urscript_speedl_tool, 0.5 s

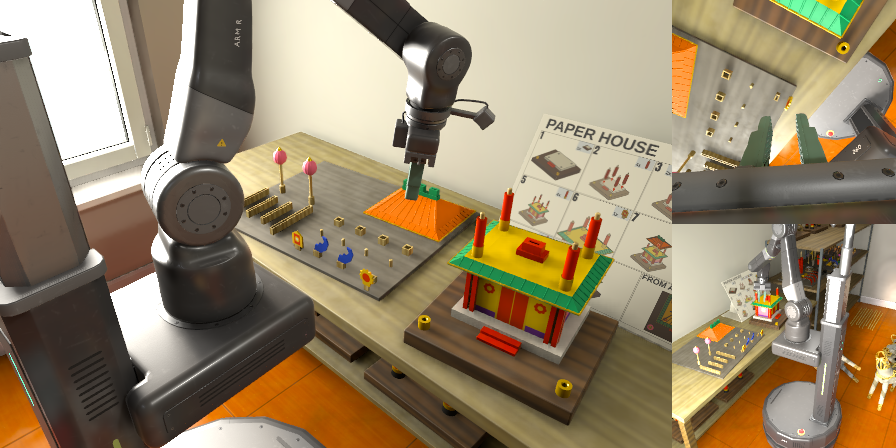R 120 407 792, -10 99 9, -17 8 -98, 24. Base. Camera 651, -1 52 86, 100 2 0

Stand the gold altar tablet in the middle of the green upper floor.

speedl(in_tool([-0.188, -0.093, 0.129, 0.11, -0.24, 0.47]), a=5)
rq_move(199)
set_base([0.000, 0.000, 0.000])
